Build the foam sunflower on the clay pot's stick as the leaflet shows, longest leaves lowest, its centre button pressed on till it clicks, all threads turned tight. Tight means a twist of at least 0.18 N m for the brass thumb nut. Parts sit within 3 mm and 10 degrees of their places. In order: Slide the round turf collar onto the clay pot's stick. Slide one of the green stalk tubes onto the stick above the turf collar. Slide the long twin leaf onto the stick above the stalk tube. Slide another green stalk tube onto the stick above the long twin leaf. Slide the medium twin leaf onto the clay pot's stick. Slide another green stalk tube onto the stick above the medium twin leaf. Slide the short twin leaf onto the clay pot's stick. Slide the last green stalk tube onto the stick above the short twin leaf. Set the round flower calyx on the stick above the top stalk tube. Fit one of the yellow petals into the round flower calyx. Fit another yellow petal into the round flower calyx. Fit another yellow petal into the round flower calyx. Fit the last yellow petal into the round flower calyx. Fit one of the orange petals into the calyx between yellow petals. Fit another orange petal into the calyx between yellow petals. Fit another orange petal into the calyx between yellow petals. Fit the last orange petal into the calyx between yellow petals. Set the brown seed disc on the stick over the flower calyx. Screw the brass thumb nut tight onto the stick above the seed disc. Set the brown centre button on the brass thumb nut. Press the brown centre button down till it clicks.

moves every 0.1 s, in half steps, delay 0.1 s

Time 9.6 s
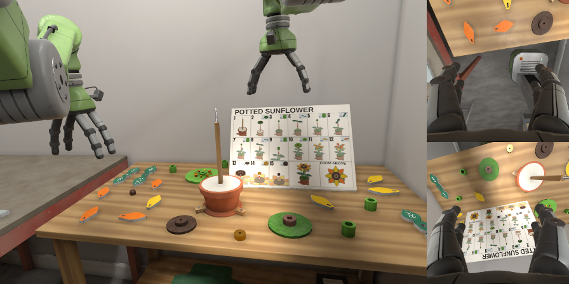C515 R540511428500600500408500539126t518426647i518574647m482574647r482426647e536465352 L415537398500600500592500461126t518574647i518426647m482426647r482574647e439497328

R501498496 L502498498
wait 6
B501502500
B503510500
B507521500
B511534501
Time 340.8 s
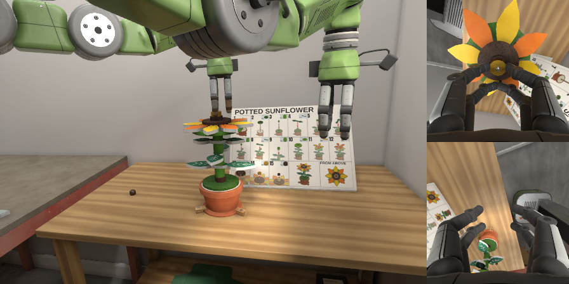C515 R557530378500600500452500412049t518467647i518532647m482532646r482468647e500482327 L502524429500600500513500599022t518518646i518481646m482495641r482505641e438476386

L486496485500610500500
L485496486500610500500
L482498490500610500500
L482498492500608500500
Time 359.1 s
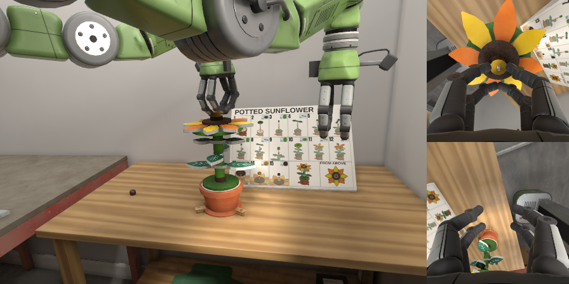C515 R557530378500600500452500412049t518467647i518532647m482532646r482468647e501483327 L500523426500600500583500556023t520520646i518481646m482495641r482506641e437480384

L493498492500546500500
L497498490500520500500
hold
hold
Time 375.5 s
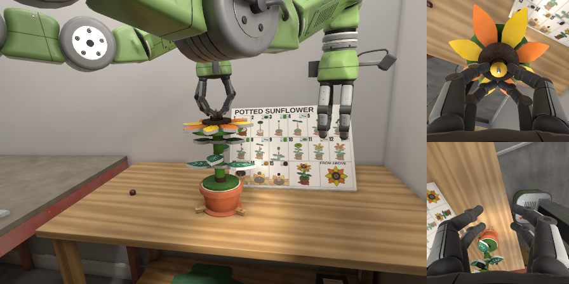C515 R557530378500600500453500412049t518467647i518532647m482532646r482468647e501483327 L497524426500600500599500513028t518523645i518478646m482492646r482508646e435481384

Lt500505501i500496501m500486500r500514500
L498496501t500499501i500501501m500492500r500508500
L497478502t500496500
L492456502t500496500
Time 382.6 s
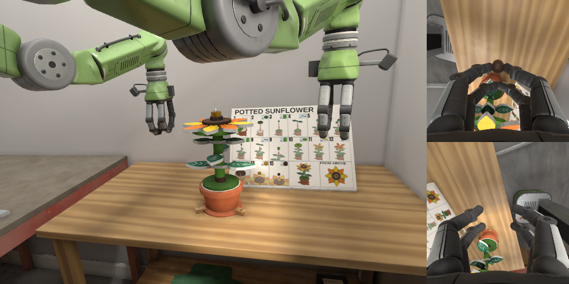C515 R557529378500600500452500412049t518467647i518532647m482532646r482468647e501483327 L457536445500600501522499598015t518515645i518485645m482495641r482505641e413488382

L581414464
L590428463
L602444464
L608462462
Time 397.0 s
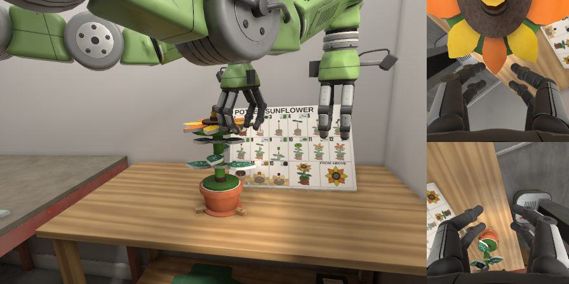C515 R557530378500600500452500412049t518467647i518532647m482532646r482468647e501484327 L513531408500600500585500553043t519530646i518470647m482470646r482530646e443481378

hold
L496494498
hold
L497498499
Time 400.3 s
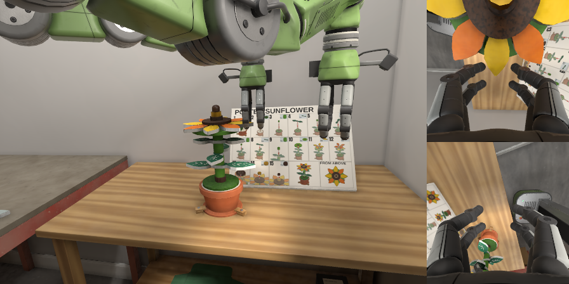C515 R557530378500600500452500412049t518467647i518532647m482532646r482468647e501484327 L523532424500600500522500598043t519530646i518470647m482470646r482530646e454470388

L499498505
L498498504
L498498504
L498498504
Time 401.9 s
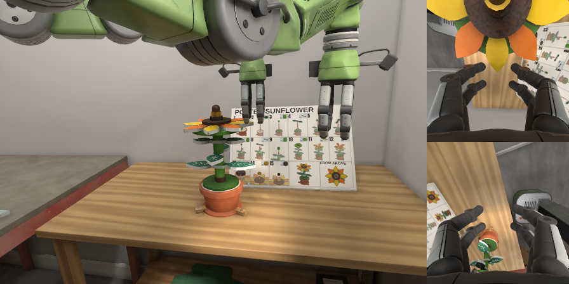C515 R557530378500600500452500412049t518467647i518532647m482532646r482468647e501484327 L523529424500600500522500597043t519530646i518470647m482470646r482530646e454468388

L494460510500484500500
L493470523500468500500
L492484535500454500500
L490500538500448500500
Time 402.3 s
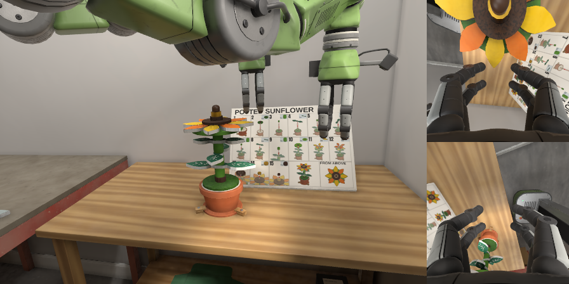C515 R557529377500600500452500412049t518467647i518532647m482532646r482468647e501484327 L523522428500600500507500600043t519530646i518470647m482470646r482530646e455464390

L490504543500444500500
Re501498502 L490502543500444500500e506496526
L490502538500448500500
L490502531502454499500
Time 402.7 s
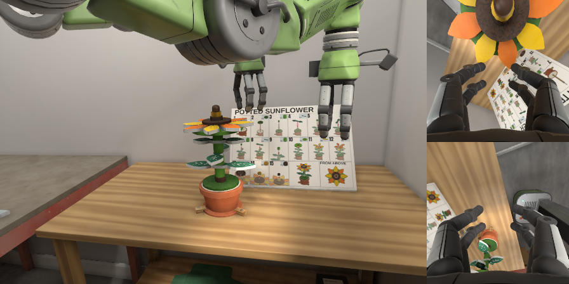C515 R557530378500600500452500412049t518467647i518532647m482532646r482468647e501484327 L521523437500600500468500595043t519530646i518470647m482470646r482530646e456461395

L494500525502464499500
L494502517500476500500
L495500508500488500500
hold
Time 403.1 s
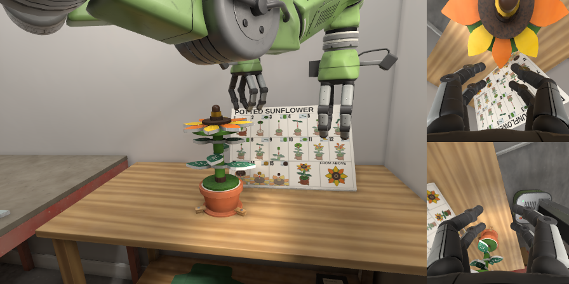C515 R557529378500600500452500412049t518467647i518532647m482532646r482468647e501484327 L521523441500600500447500585043t519530646i518470647m482470646r482530646e456459398

hold
L497496499
hold
hold
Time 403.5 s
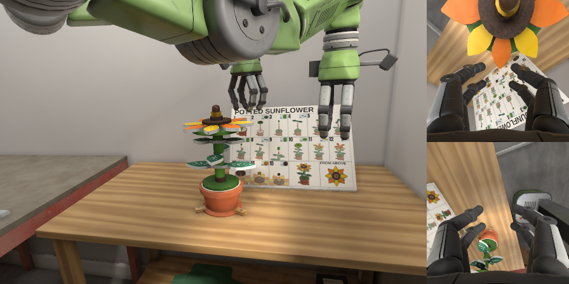C515 R557529378500600500452500412049t518467647i518532647m482532646r482468647e501484327 L521523442500600500447500585043t519530646i518470647m482470646r482530646e456459398

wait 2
L495510499
L494522501
L494528501
L495526503
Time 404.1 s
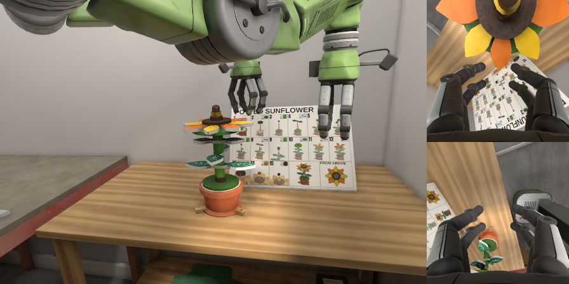C515 R557529378500600500452500412049t518467647i518532647m482532646r482468647e501484327 L520527442500600500447500585043t519530646i518470647m482470646r482530646e456460398

L495526503501500497500
L495524503
L494516501
L492504502
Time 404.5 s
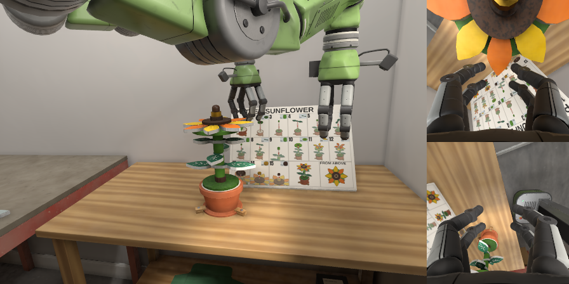C515 R557530378500600500452500412049t518467647i518532647m482532646r482468647e501484327 L520532443501600500447500585043t519530646i518470647m482470646r482530646e456463399

L493498504
L493498504
L493498504
L493498504
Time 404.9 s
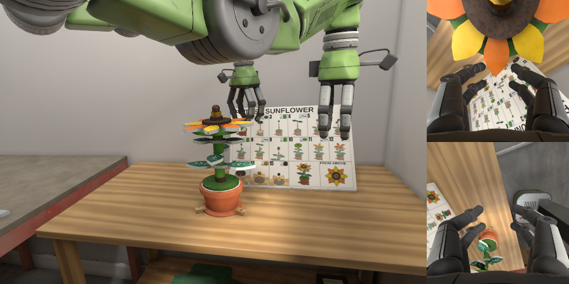C515 R557529378500600500452500412049t518467647i518532647m482532646r482468647e501484327 L520532444501600500447500585043t519530646i518470647m482470646r482530646e456463399

L493498504
hold
L494498501
L492498502
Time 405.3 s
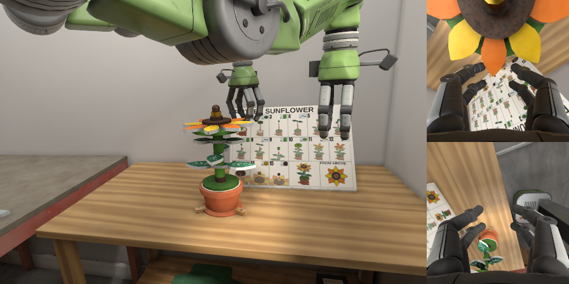C515 R557529378500600500452500412049t518467647i518532647m482532646r482468647e501484327 L519532445501600500447500585043t519530646i518470647m482470646r482530646e455463400

L493498504
L495498503
L496494498
L499488494
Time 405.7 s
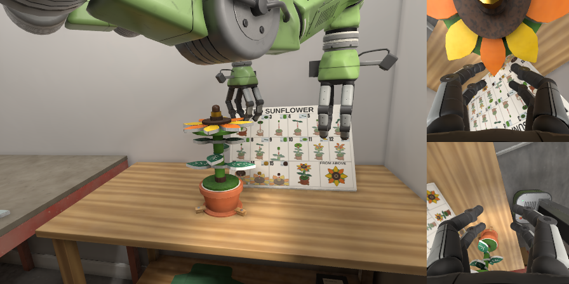C515 R557529378500600500452500412049t518467647i518532647m482532646r482468647e501484327 L518532446501600500447500585043t519530646i518470647m482470646r482530646e455463400

L501482490
L499478491
L498486492
hold
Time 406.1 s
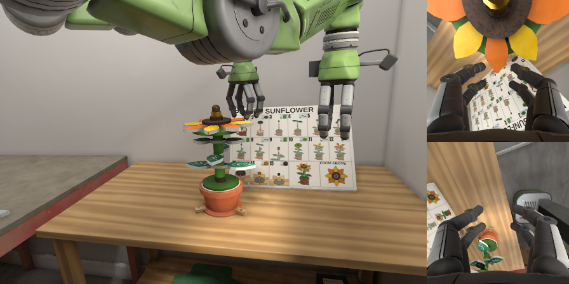C515 R557529378500600500452500412049t518467647i518532647m482532646r482468647e501484327 L519529444501600500447500585043t519530646i518470647m482470646r482530646e455462400

hold
L496498500
hold
hold
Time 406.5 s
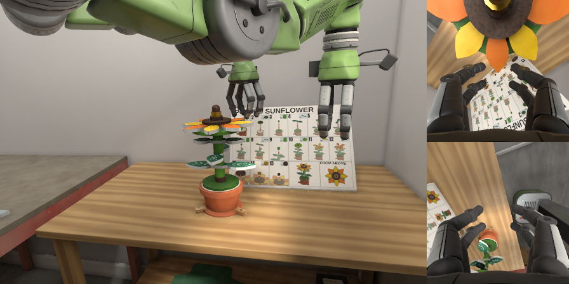C515 R557530378500600500452500412049t518467647i518532647m482532646r482468647e501484327 L519529444501600500447500585043t519530646i518470647m482470646r482530646e455462399

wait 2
L495496499
hold
L496498498
hold
L496488498
L495472499e501496502
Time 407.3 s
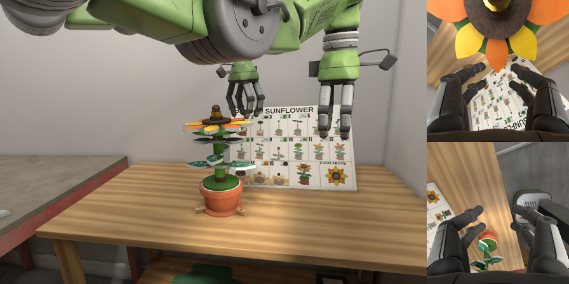C515 R557529378500600500452500412049t518467647i518532647m482532646r482468647e501484327 L519529444501600500447500585043t519530646i518470647m482470646r482530646e455462399

L490464503500490500500e498496504
L481466511500476500500e495496508
L471476517500460500500
L464492521498450501500
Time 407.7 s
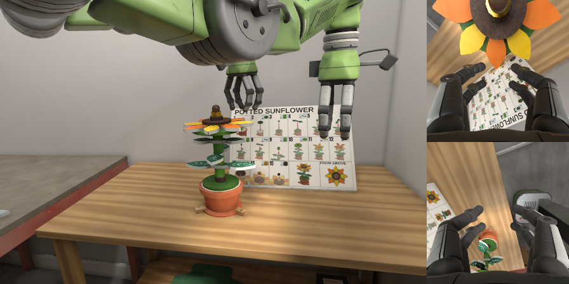C515 R557529377500600500452500412049t518467647i518532647m482532646r482468647e501484327 L518523445501600500441500580043t519530646i518470647m482470646r482530646e454461400

L460502523498446501500
L460504523500444500500e480510509
Re502500503 L462504522500446500500e483518510
L466504520500450500500
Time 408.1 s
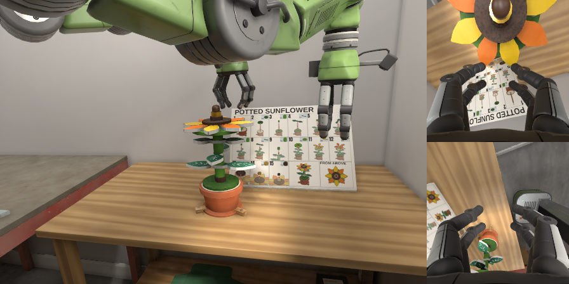C515 R557529378500600500452500412049t518467647i518532647m482532646r482468647e501484327 L511522450501600500415501553043t519530646i518470647m482470646r482530646e450462401

L471502517500460500500
L477502511500470500500
L485500506500482500500
L492500502
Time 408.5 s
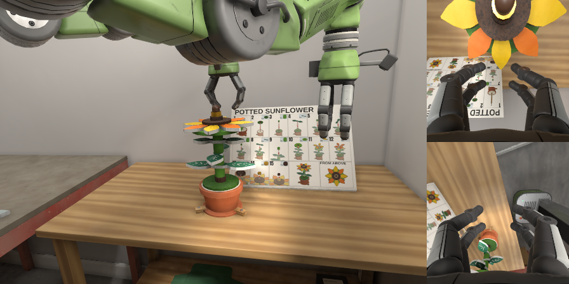C515 R557529378500600500452500412049t518467647i518532647m482532646r482468647e501484327 L505523454501600500403501526043t519530646i518470647m482470646r482530646e446464402

L496500500500498500500
L497498499
hold
L496504498
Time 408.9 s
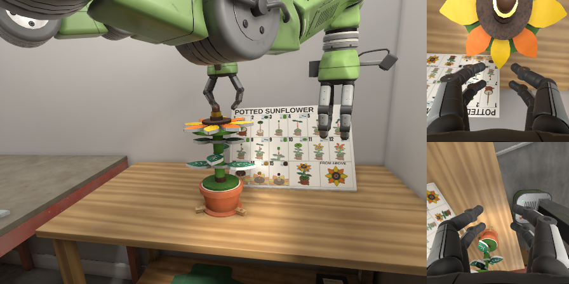C515 R557530378500600500452500412049t518467647i518532647m482532646r482468647e501484327 L504523454501600500402501522043t519530646i518470647m482470646r482530646e446464403

L495516499
L495524499
L494528501
L496528500500500500500
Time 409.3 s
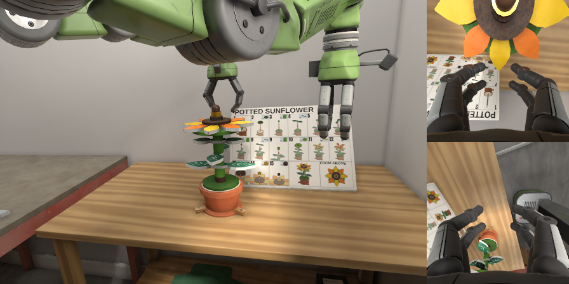C515 R557529378500600500452500412049t518467647i518532647m482532646r482468647e501484327 L504526454500600500402500522043t519530646i518470647m482470646r482530646e446465403

L496526500
L496518500
L493510500
L490502499
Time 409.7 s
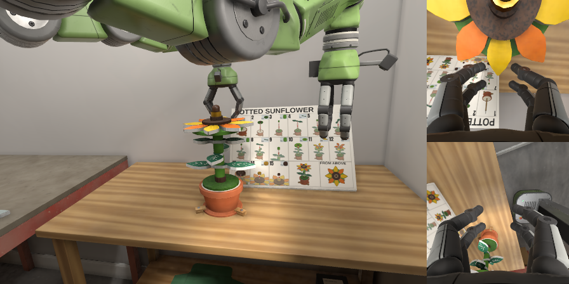C515 R557530378500600500452500412049t518467647i518532647m482532646r482468647e501484327 L504532455500600500402500522043t519530646i518470647m482470646r482530646e446467403

L490498499
L491496501
L491498501
L491498501
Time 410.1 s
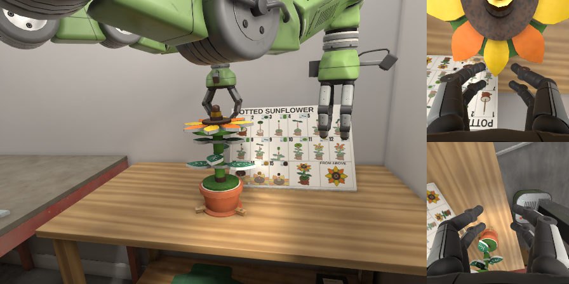C515 R557529378500600500452500412049t518467647i518532647m482532646r482468647e501484327 L503532455500600500402500522043t519530646i518470647m482470646r482530646e445468403

hold
L493498500
L490498499
L490498499
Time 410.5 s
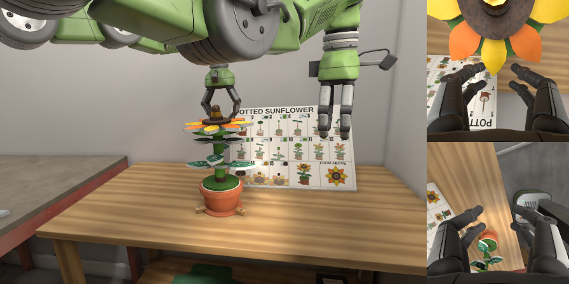C515 R557530378500600500452500412049t518467647i518532647m482532646r482468647e501484327 L502532456500600500402500522043t519530646i518470647m482470646r482530646e444468403

L493498500
L495496499
L499492498
L505486497
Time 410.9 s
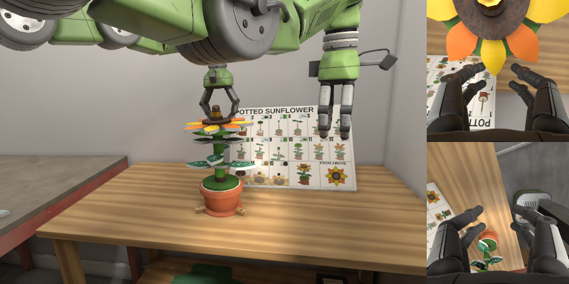C515 R557529378500600500452500412049t518467647i518532647m482532646r482468647e501484327 L501532456500600500403500522043t519530646i518470647m482470646r482530646e444469403

L507480496
L503482498
L499488498
hold
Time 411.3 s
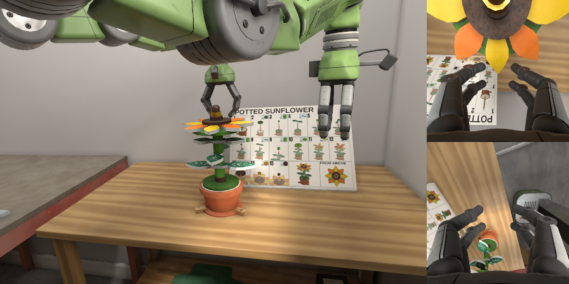C515 R557530378500600500452500412049t518467647i518532647m482532646r482468647e501484327 L502529455500600500403500522043t519530646i518470647m482470646r482530646e445467403

hold
hold
L497482499
L496466498500498500500
L485462495500484500500
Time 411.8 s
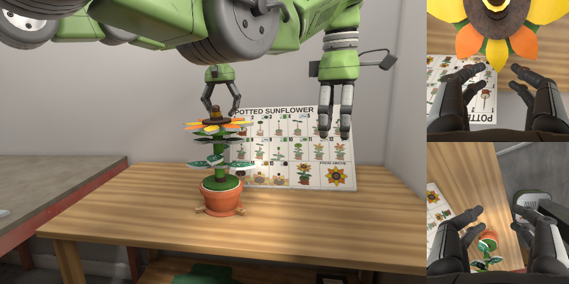C515 R557530378500600500452500412049t518467647i518532647m482532646r482468647e501484327 L502528455500600500402500522043t519530646i518470647m482470646r482530646e445466403

L470472492500468500500e483500494
L458484492500454500500e476516491
L454496492500446500500
L451504492498444501500
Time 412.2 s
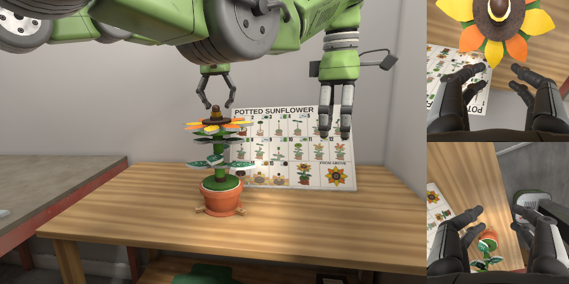C515 R557530378500600500452500412049t518467647i518532647m482532646r482468647e501484327 L498522454501600501400501503043t519530646i518470647m482470646r482530646e441466401

L454506492498446501500
L458506492498448501500
L461504493500454500500
L468502493500464500500
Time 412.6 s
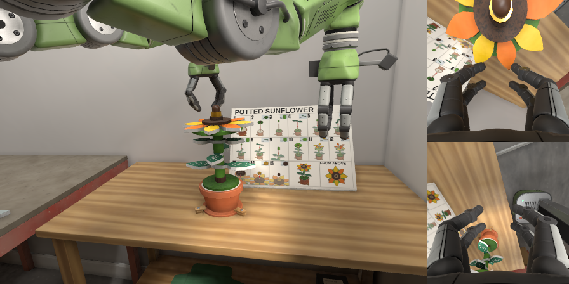C515 R557529378500600500452500412049t518467647i518532647m482532646r482468647e501484327 L489523453500600500407500464043t519530646i518470647m482470646r482530646e435468398

L478500494498476501500
L488500495498488501500
hold
hold
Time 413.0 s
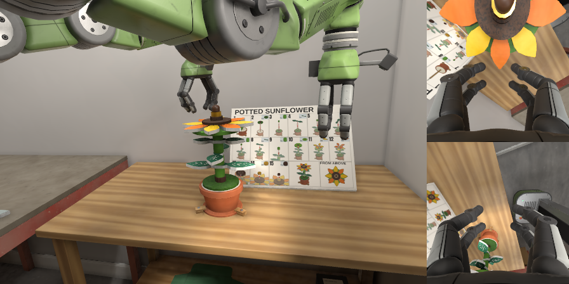C515 R557529378500600500452500412049t518467647i518532647m482532646r482468647e501484327 L484523452500600500415500447043t519530646i518470647m482470646r482530646e431468396

L497500499500500500500
hold
L496510498
L495520499
L495528499
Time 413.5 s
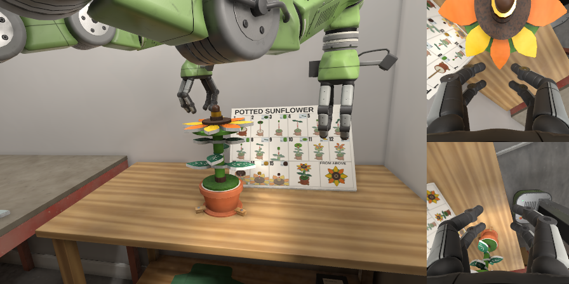C515 R557529378500600500452500412049t518467647i518532647m482532646r482468647e501484327 L484524452500600500415500447043t519530646i518470647m482470646r482530646e431469396

L495528499
L495526499
L495524499
L494514497
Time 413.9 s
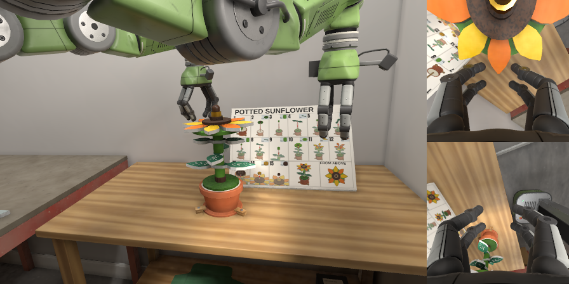C515 R557529378500600500452500412049t518467647i518532647m482532646r482468647e501484327 L484530452500600500415500447043t519530646i518470647m482470646r482530646e431472396

L492506495
L492498495
L492498495
L492498495
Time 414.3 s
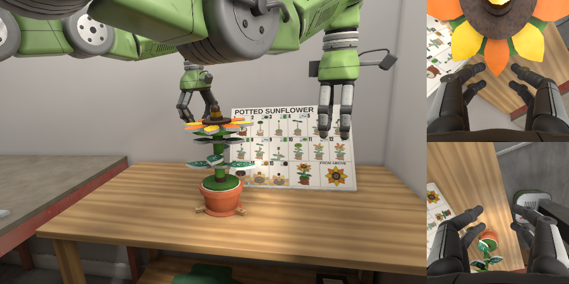C515 R557529378500600500452500412049t518467647i518532647m482532646r482468647e501484327 L483532452500600500415500447043t519530646i518470647m482470646r482530646e430473395

L492500495
L492498495
L492498495
L492498495
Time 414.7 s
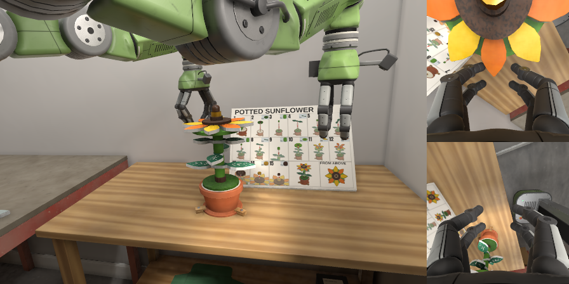C515 R557529378500600500452500412049t518467647i518532647m482532646r482468647e501484327 L482532451500600500415500447043t519530646i518470647m482470646r482530646e429474394

L494498497
L497494499
L501490502
L504484502
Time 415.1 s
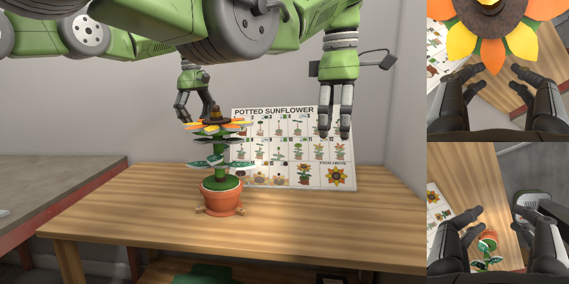C515 R557529378500600500452500412049t518467647i518532647m482532646r482468647e501484327 L481532451500600500415500447043t519530646i518470647m482470646r482530646e428474394

L504480502501500502500
L503484501
hold
hold
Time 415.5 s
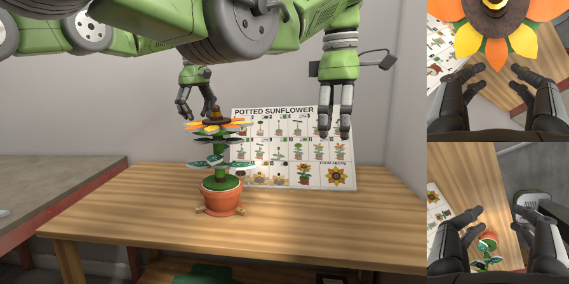C515 R557529378500600500452500412049t518467647i518532647m482532646r482468647e501484327 L482529451500600500415500447043t519530646i518470647m482470646r482530646e430472394

L497498499
L497496499
L497482499
L496466498500496500500
L490462487500482500500
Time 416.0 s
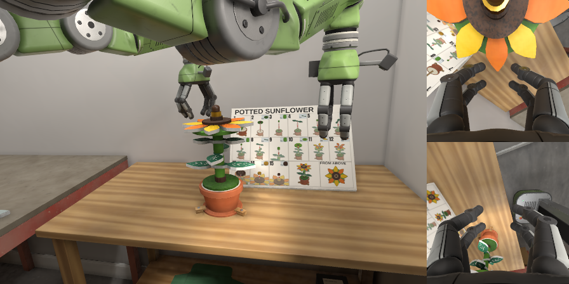C515 R557529378500600500452500412049t518467647i518532647m482532646r482468647e501484327 L482527451500600500415500447043t519530646i518470647m482470646r482530646e430471394

L483472475499468498500
L476486468500456500500
Re501498502 L474496464500448500500e478514474
Re501496502 L473504462500444500500e478526474
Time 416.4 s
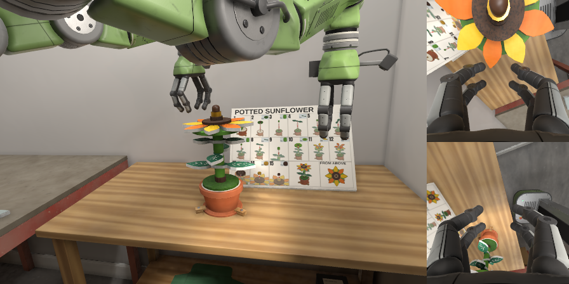C515 R557529378500600500452500412049t518467647i518532647m482532646r482468647e501484327 L479522447500600501431500428043t519530646i518470647m482470646r482530646e427468391

L473506462498446501500
L474504464498448501500
L476504468498454501500
L480504474500464500500
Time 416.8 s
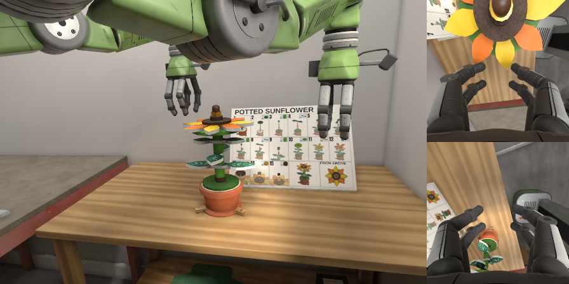C515 R557529378500600500452500412049t518467647i518532647m482532646r482468647e501483327 L474523439500600501463500407043t519530646i518470647m482470646r482530646e421471385

L487502482500476500500
L492500491500486500500
hold
L497500499498500501500
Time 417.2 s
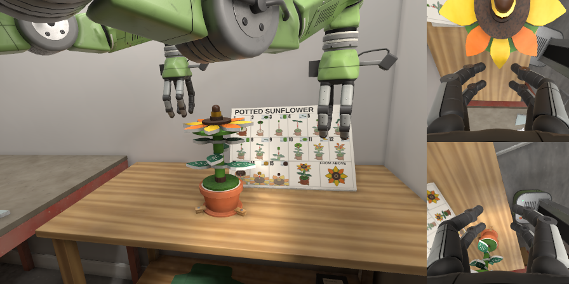C515 R557529378500600500452500412049t518467647i518532647m482532646r482468647e501483327 L472523436500600501478501402043t519530646i518470647m482470646r482530646e418472381

hold
hold
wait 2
L498500497
hold
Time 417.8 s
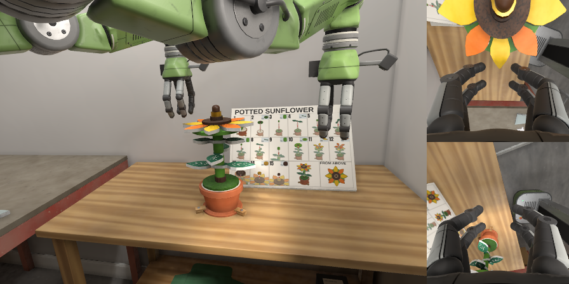C515 R557529378500600500452500412049t518467647i518532647m482532646r482468647e501483327 L472523436500600500478500402043t519530646i518470647m482470646r482530646e419472381

L499500498
hold
hold
L498510497
L498520497
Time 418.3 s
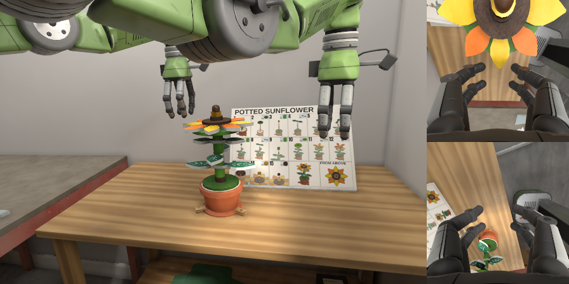C515 R557529378500600500452500412049t518467647i518532647m482532646r482468647e501483327 L472524436500600500478500402043t519530646i518470647m482470646r482530646e419472381

L495528496
L496528498
L496528498
L498522497
